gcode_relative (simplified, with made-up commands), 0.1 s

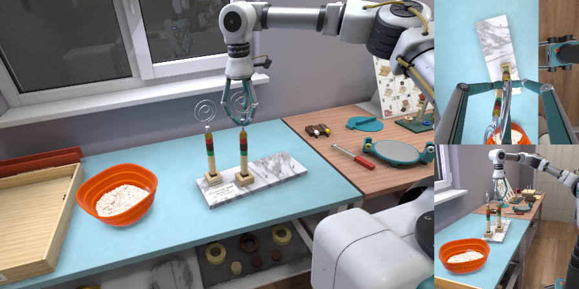R 605 -6 268, -1 -1 -100, -79 61 0, 9, tips 0 -13 198, 10 5 198, -7 4 198. Base. Camera -54 247 637, 82 -20 -53, -29 -95 -8

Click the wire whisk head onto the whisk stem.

G91 G1 X-0.1 Y0.1 Z-4.8 A0.0 B0.2 C0.0 S0.0
M100 (thumb) 0.0 1.1 -0.9
